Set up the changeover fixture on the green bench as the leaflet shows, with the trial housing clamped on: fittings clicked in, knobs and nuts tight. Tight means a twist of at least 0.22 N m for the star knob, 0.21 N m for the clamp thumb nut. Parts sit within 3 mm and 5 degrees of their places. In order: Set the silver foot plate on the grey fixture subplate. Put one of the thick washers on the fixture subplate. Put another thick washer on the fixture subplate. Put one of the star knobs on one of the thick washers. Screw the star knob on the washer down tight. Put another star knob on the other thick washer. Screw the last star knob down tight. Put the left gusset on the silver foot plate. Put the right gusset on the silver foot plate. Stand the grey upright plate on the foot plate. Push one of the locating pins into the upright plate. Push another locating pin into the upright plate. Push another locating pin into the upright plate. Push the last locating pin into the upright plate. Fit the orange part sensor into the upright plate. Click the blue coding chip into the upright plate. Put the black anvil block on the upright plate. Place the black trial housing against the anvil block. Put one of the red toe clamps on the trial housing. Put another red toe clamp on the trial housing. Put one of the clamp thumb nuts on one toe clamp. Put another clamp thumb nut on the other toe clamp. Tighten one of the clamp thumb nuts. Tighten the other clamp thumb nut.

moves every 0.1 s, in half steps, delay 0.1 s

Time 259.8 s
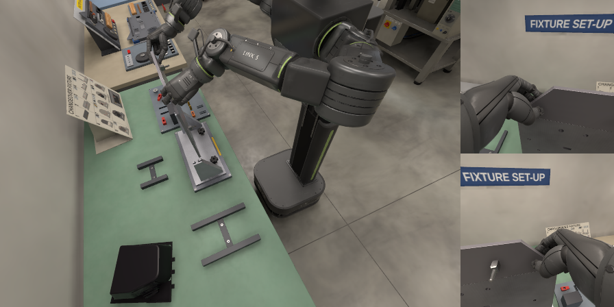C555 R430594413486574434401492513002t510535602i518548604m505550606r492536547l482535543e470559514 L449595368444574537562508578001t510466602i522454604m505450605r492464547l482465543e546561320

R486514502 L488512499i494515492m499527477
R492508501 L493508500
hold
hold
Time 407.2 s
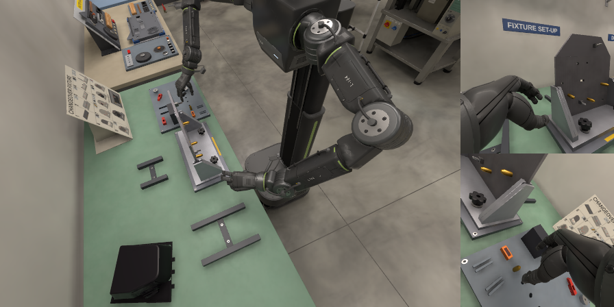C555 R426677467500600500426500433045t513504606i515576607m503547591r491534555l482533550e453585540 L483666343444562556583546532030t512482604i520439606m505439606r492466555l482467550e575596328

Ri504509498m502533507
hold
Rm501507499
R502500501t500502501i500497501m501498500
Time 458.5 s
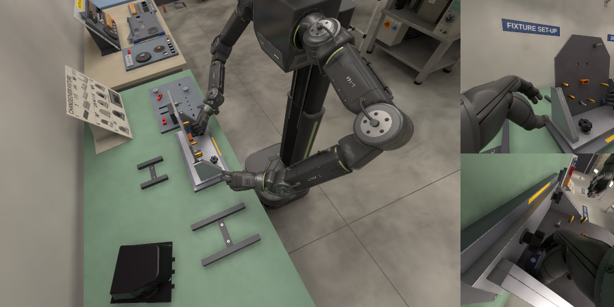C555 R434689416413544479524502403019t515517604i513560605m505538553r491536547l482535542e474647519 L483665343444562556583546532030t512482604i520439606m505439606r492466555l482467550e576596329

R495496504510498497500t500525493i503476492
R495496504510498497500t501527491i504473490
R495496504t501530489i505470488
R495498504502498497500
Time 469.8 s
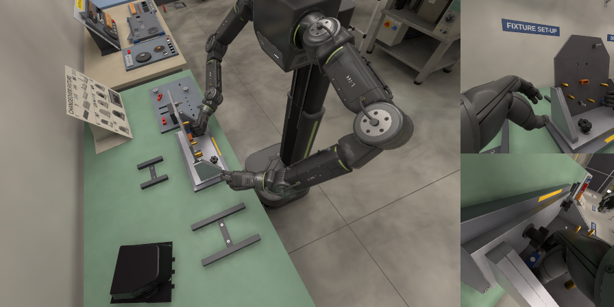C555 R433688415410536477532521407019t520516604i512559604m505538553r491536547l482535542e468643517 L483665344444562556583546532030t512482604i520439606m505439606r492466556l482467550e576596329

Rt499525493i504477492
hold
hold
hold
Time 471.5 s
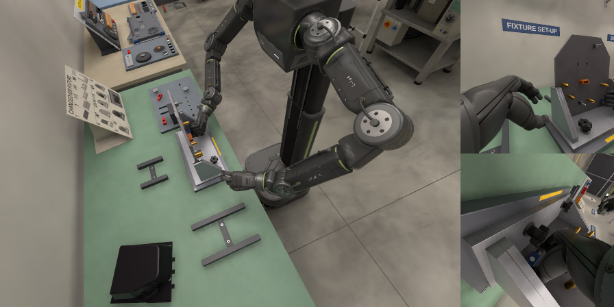C555 R433688415410536475534522409019t521517604i512558604m505538553r491536547l482535542e467642517 L483665343444562556583546532030t512482604i520439606m505439606r492466555l482467550e576596329

hold
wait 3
R498500503t497516497i502485496
R499500504t501500500i500499500
Rt500499500i500501500
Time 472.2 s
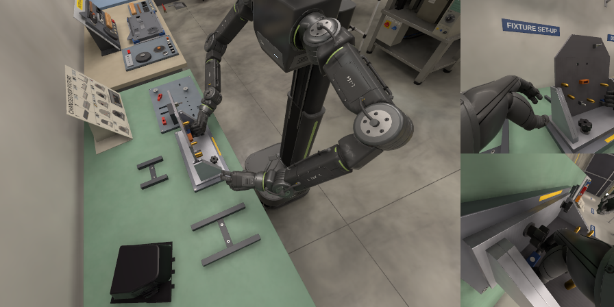C555 R433688415410536475534522409019t521516605i512558604m505538553r491536547l482535542e468642517 L483665343444562556583546532030t512482604i520439606m505439606r492466555l482467550e576596329

R499500504t500499500i500502500
R507500507t500499500i500502500e497496505
R515498510t500498500i500502500
R528492512t497495499i500506500m500499503r500499503l500499502
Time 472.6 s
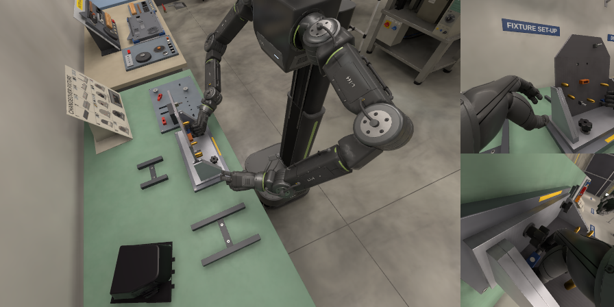C555 R433688415410536475534522408023t521514605i512561605m505538553r491536547l482535542e468642517 L482665343444562556583546532030t512482604i520439606m505439606r492466556l482467550e576596329

R539486511t494495499m500499506l500499504
R550476509495500497500t492495500i501504501m500499506r500498506l500499503
R558468504493500493500t492496500m500500505r500500503l501499505
R566460500489500485500t496500500m500500504r500501503
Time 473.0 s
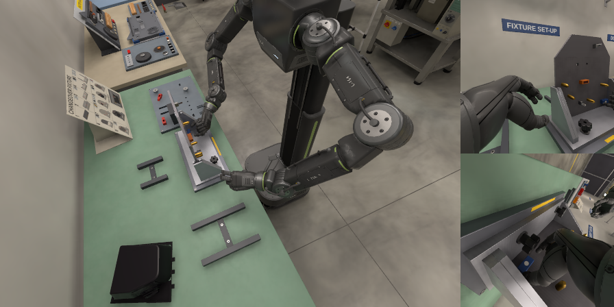C555 R439686417410536474534520408030t514509604i512567605m505536559r491534551l481534546e468642520 L482665343444562556583546532030t512482604i520439606m505439606r492466555l482467550e576596329

R568456497485502480500t500502500r500500502
R563458498485504477500
R553464498485502480500t501502500l500500501
R533478502490502486500r500500501
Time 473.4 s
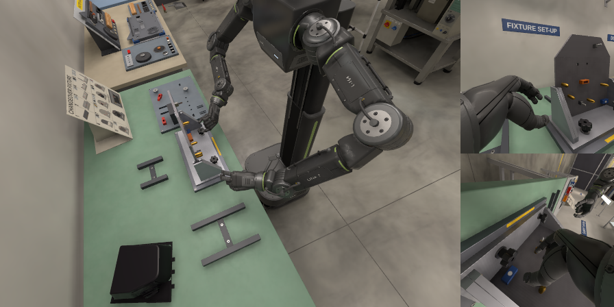C555 R450679416415544472535509407029t512510604i513567606m505536562r491535554l482533549e470643522 L482665343444562556583546532030t512482604i520439606m505439606r492466555l482467550e576596329

R516488502
R506496502r500499501
hold
hold
hold
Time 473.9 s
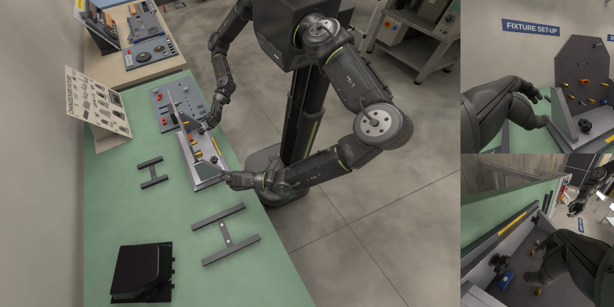C555 R453677416417547472535505406028t513511604i513567606m505536562r491534555l482533550e471643523 L482665343444562556583546532030t512482604i520439606m505439606r492466555l482467550e576596329

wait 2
Ri500501500
Rt513507501i500508500m500500505r500500501
Rt534523495i502528494m499508526r500500514l500499505
Rt544542482i505540486m497544543r497522541l497507525
Rt532555467i507542478m498581525r494566539l489535537
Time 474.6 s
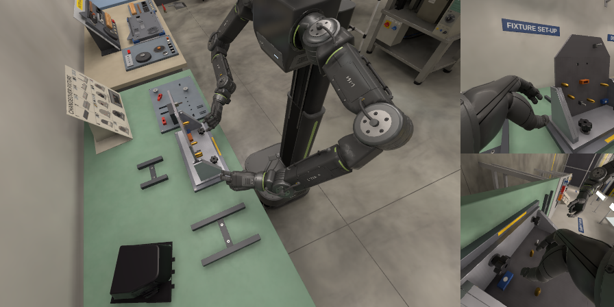C555 R453677416417547471535505406026t527518605i513577605m505536571r492533559l482532551e471643523 L482665343444562556583546532030t512482604i520439606m505439606r492466556l482467550e576596329

Rt501557461i507524485m500580499r494583514l483565519
Rr497563489l486559500
Rt490516488i503505495m501519486r500526485l495530491
Rt498500501i498495505m500501499r500507493l499509493
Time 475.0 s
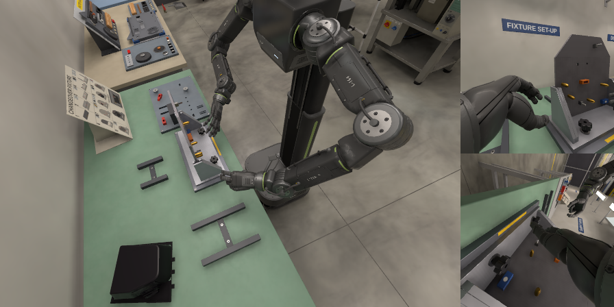C555 R453677416417547472535505406024t554582565i521616586m504621593r485611592l466589583e471643523 L482665343444562556583546532030t512482604i520439606m505439606r492466556l482467550e576596329

Rt498488509i493470519m499468515r500487508l500496502
Rt490476512i492441523m500426506r503442511l505471509
Rt479466507i496433513m501421475r506420484l513442495
Rt472463496m502447461r506437462l514444471
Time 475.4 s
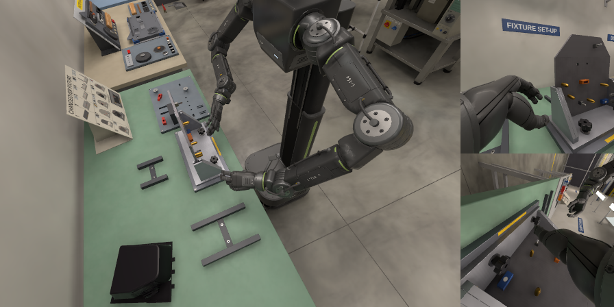C555 R453677416417547471535505406002t546575572i515589603m503590605r486596598l467588583e471643523 L482665343444562556583546532030t512482604i520439606m505439606r492466556l482467550e576596329

Rt479474496i501478497r503473460l505467467
Rt489488495i500496499l504492477
Rt495497497i500498500m500499495r500500493l503500492
R500500503499500502500t498497497i500496499m500500496r500500497l501500496
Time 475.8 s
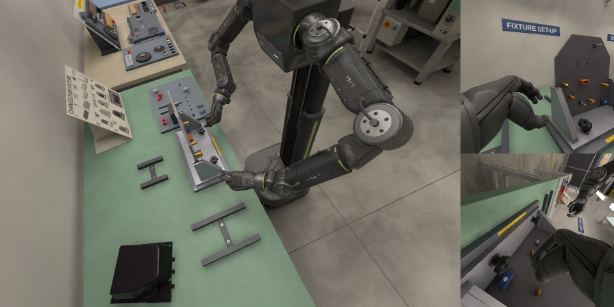C555 R453677416417547471535505406000t520540570i514544606m505537566r491534558l480532554e471643523 L482665343444562556583546532030t512482604i520439606m505439606r492466555l482467550e576596329

R492506504499504504500
R483514507499508509500t499498499i500497499
R470526511498514513500
R461534514497518518500
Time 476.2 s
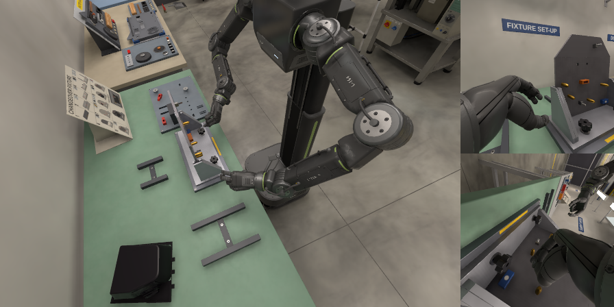C555 R452678416415545473533505406000t518537567i514540605m505537562r491534555l481532550e472644522 L482665343444562556583546532030t512482604i520439606m505439606r492466555l482467550e576596329

R457538516496520519500
R456534513497518518500
R457528509498512513500
R460522501e499502484
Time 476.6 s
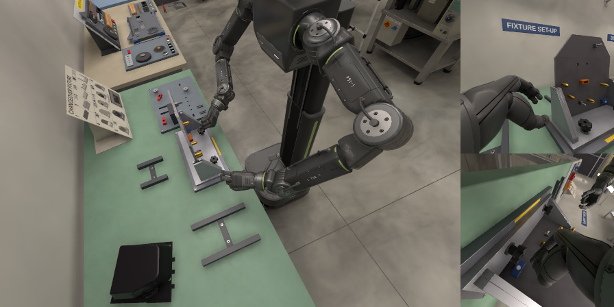C555 R445684418409536481522506403000t518537567i515540604m505537562r491534555l481532550e477648521 L482665343444562556583546532030t512482604i520439606m505439606r492466555l482467550e576596329

R464516499e490498486
R467512498e489496487
Re493498493
hold
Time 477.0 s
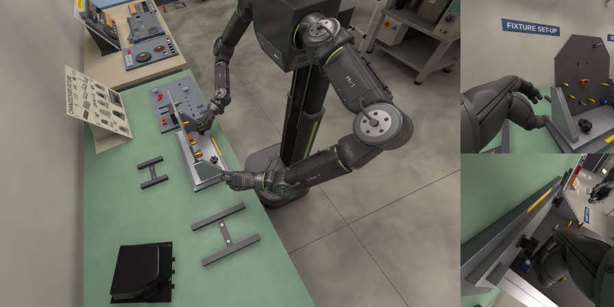C555 R438687418407533484520507402000t518537567i515540604m505537562r491534555l481532550e477649519 L482665343444562556583546532030t512482604i520439606m505439606r492466555l482467550e576596329

hold
R500498503
hold
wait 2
R494502501
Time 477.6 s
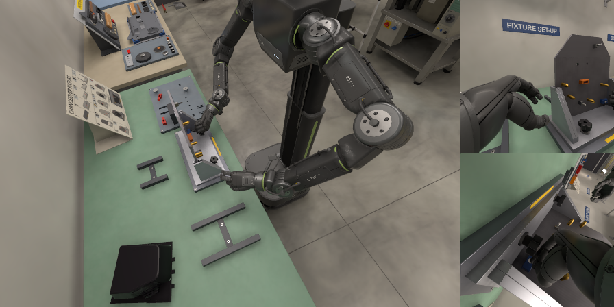C555 R437688418407533484520506402000t518537567i515540604m505537562r491534555l481532550e476648519 L482665343444562556583546532030t512482604i520439606m505439606r492466555l482467550e576596329

R488506499
R484506498
R481504496
R479502495
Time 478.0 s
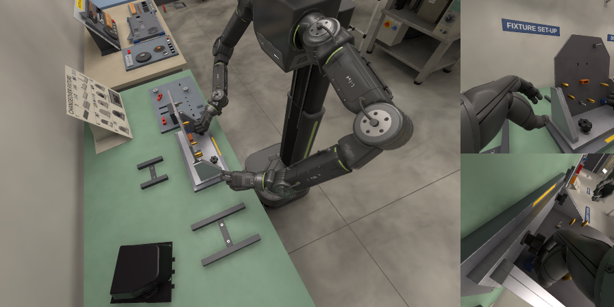C555 R435688417407533483520506402000t518537567i515539604m505537562r491534555l481532550e476648518 L482665343444562556583546532030t512482604i520439606m505439606r492466556l482467550e576596329

R475504494
R472504495i499507502
R469506495500502500500
R470504498i498511504
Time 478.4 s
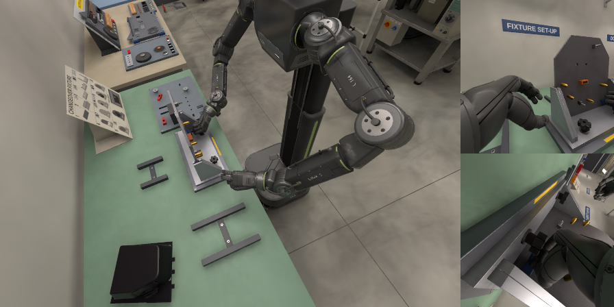C555 R434689416407533483520506402000t518536568i516532601m505537562r491534555l481532550e476648517 L483665344444562556583546532030t512482604i520439606m505439606r492466556l482467550e576596329

Ri498514505
R482502502i497516506
R492498504t500502499i497517506
R504496508t500503499i497518506
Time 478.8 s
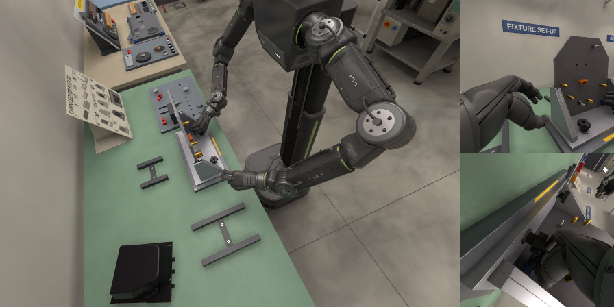C555 R434689416407533484519506402000t517535568i516531601m505537562r491534555l481532550e476649516 L484665344444562556583546532030t512482604i520439606m505439606r492466556l482467550e576596329

R516492509i497518506
R529486508i497516505
R538478505t501500500i497516504
R548468502t500499500
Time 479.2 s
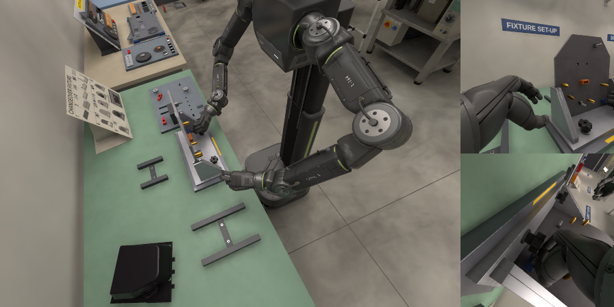C555 R436688417407533484519506402000t517538567i514542605m505537562r491534555l481532550e476649518 L482665343445562556583546532030t512482604i520439606m505439606r492466556l482467550e575596329

R552462503i501496499e500498510
R548462502i501492498
R538466502i501493498
R526478501
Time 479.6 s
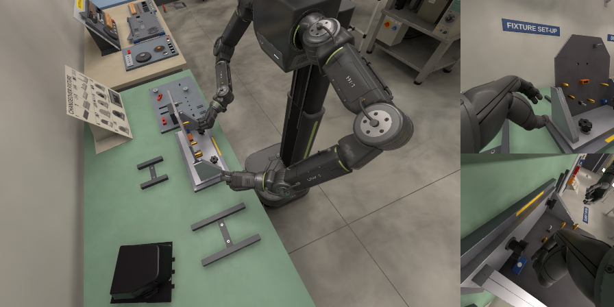C555 R443682417407533484519506402000t518537567i514543606m505537562r491534555l481532550e477649520 L483665343444562556583546532030t512482604i520439606m505439606r492466556l482467550e576596329

hold
hold
Ri500501501
hold
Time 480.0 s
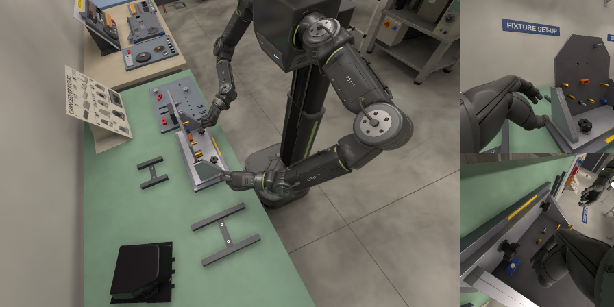C555 R447680417407533484519506402000t517537567i515539604m505537562r491534555l481532550e477649520 L482665343444562556583546532030t512482604i520439606m505439606r492466555l482467550e576596329

hold
hold
R491512506
R481526509
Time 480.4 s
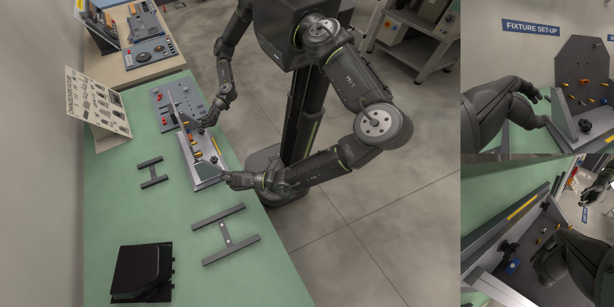C555 R447680417407533484519506402000t517537567i515540604m505537562r491534555l481532550e477649520 L482665343444562556583546532030t512482604i520439606m505439606r492466555l482467550e576596329

R470536508
R464536506
R460530504
R463522501
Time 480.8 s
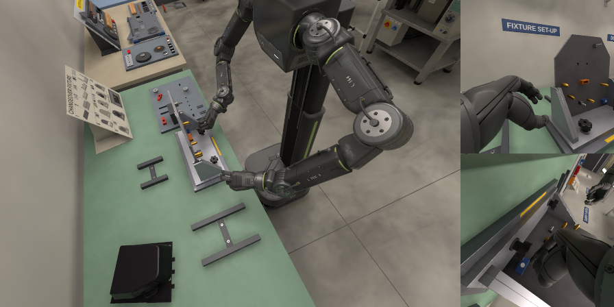C555 R441685418407533484519506402000t517537567i515540604m505537562r491534555l481532550e478649520 L482665343444562556583546532030t512482604i520439606m505439606r492466555l482467550e576596329

R467514498
R474508499
R480506498
R481504496
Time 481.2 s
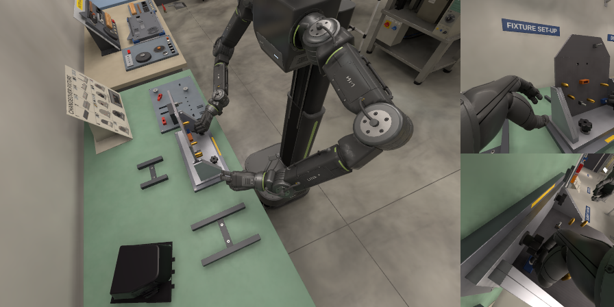C555 R436688417407533484519506402000t517537567i515540604m505537562r491534555l481532550e477649518 L482665343444562556583546532030t512482604i520439606m505439606r492466555l482467550e576596329

R481504496
R477502498
R472502498i499505502
R471502496i498508503
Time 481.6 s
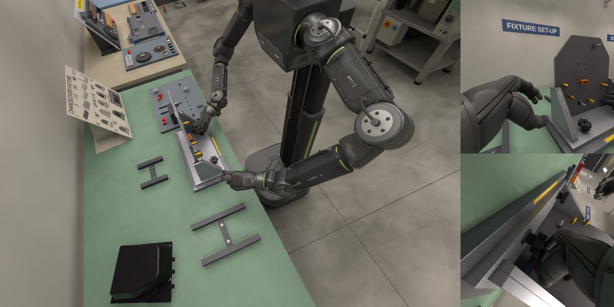C555 R434689416407533484519506402000t517537567i516533601m505537562r491534555l481532550e476649517 L483665343444562556583546532030t512482604i520439606m505439606r492466555l482467550e576596329

R474502499
hold
Ri497514506
Ri497516507
Ri496518507
Ri496520508
Ri496521508
Rt501501500i495524508
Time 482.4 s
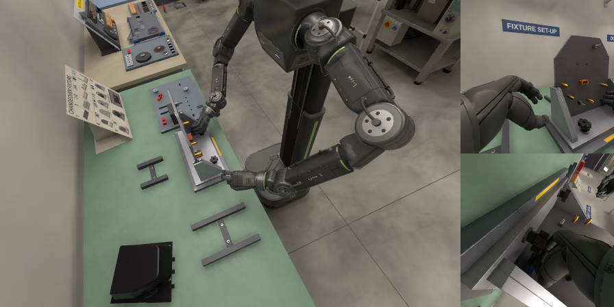C555 R433689416407533484519506402000t517537567i517529599m505537562r491534555l481532550e476649516 L483665344444562556583546532030t512482604i520439606m505439606r492466555l482467550e576596329

Ri496523508
Ri495526508
Ri496522507
Ri496523507
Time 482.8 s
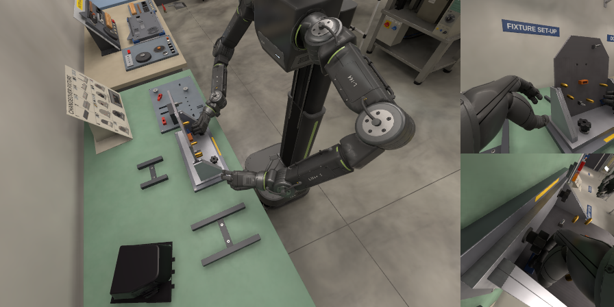C555 R433689416407534485518507402000t518537567i516530600m505537562r491534555l481532550e476649516 L483665344444562556583546532030t512482604i520439606m505439606r492466556l482467550e576596329

Ri496524507
R484500498
R488500499i495525507
R491500499i495526507
R493498500t500500501i495527507
R496498499i495528507
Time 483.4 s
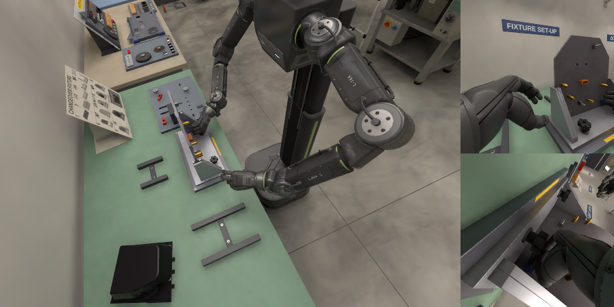C555 R433689416407534485518507402000t518537567i516530600m505537562r491534555l481532550e476649516 L483665344444562556583546532030t512482604i520439606m505439606r492466555l482467550e576596329

R497498498i495529507
Ri495529507
Ri495530506
Ri495530506
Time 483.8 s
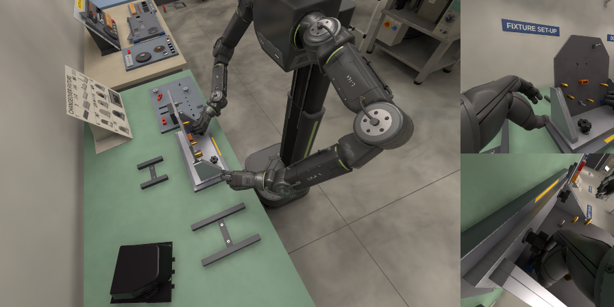C555 R434689417407533485518507402000t518537568i516533602m505537562r491534555l481532550e476649516 L483665344444562556583546532030t512482604i520439606m505439606r492466555l482467550e575596329

Ri495531505
Ri495531505
Ri495532505
hold
Ri495533505
Rt501501500i495534505
hold
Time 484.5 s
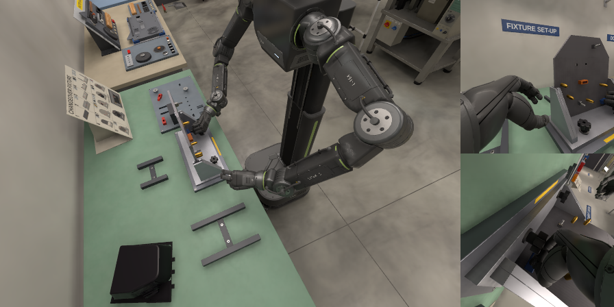C555 R434689417407533485518506402000t518537568i515535603m505537562r491534555l481532550e476649517 L483665344444562556583546532030t512482604i520439606m505439606r492466555l482467550e576596329

Ri495535505
Ri496529503
Rt499499500
R486500492i496528503
R484500491i496527503
R481500492
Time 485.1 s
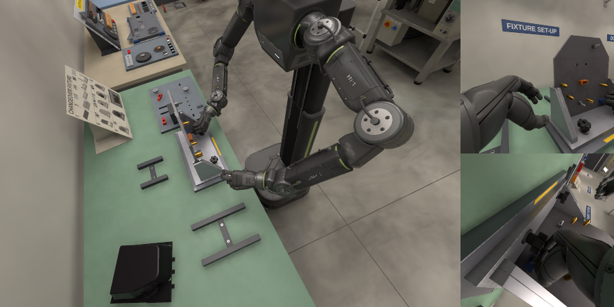C555 R434689417407533484519506402000t518537568i514541605m505537562r491534555l481532550e476649517 L483665344444562556583546532030t512482604i520439606m505439606r492466555l482467550e576596329

R480500491i496526503
R477502491
R475502490i496526503e485492490
Re485492490
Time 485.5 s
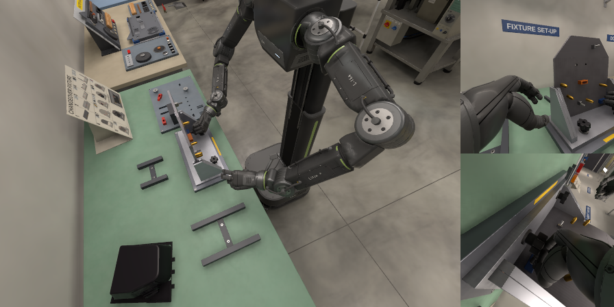C555 R434689416407533484519506402000t517537568i515539604m505537562r491534555l481532550e476649516 L483665344444562555583546532030t512482604i520439606m505439606r492466556l482467550e576596329

hold
Ri496527504
hold
hold
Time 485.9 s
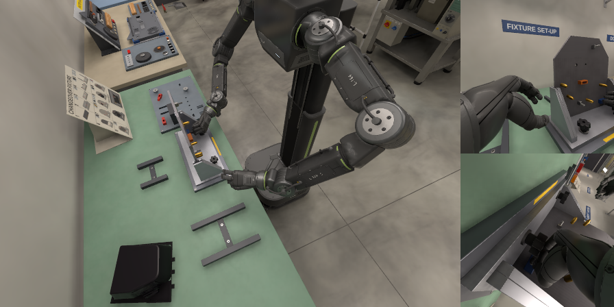C555 R434689416407533484519506402000t517537568i515538604m505537562r491534555l481532550e475648516 L483665344444562556583546532030t512482604i520439606m505439606r492466556l482467550e576596329

Ri496528504
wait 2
R484500498
R493498503
R504496505i496528504
R515492506i496528503
R525486506
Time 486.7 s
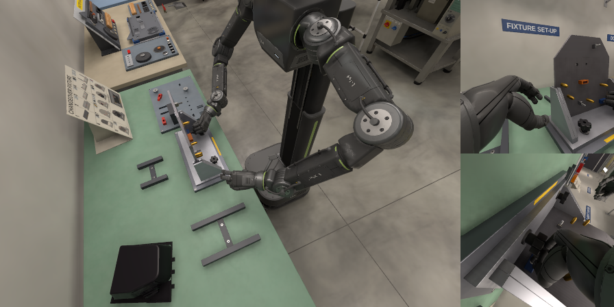C555 R435689417407534484519506402000t517537568i514544606m505537562r491534555l481532550e475648517 L482665344444562556583546532030t512482604i520439606m505439606r492466555l482467550e576596329

R535476503i497521500
R545468502i499502500
R549460503i502486499
R547460504i502482498
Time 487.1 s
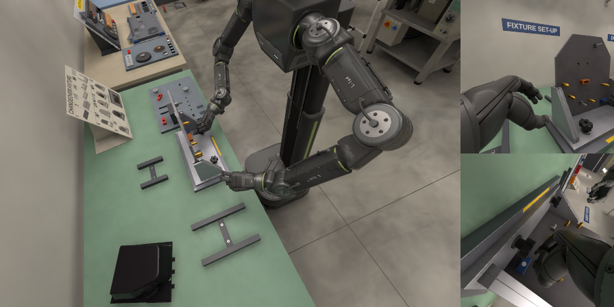C555 R440685417407533484519506402000t517537568i511561608m505537562r491534555l481532550e476649519 L482665343444562556583546532030t512482604i520439606m505439606r492466556l482467550e576596329

R539466503i502486498
R526478501i501492498
Ri501494498
hold
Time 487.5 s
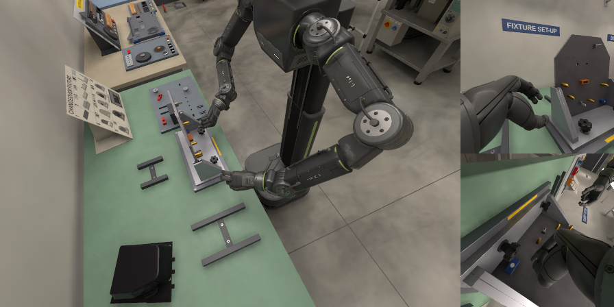C555 R446680417407534484519506402000t517537568i514543605m505537562r491534555l481532550e477649520 L482665343444562556583546532030t512482604i520439606m505439606r492466555l482467550e576596329

hold
Ri500498500
hold
Ri500499500
Ri500501500
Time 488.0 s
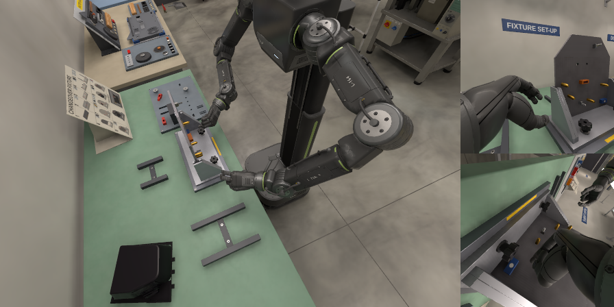C555 R447680417407533484519506402000t517537568i515539604m505537562r491534555l481532550e477649520 L482665343444562556583546532030t512482604i520439606m505439606r492466555l482467550e576596329

hold
hold
R509492509
R518482516i500501501
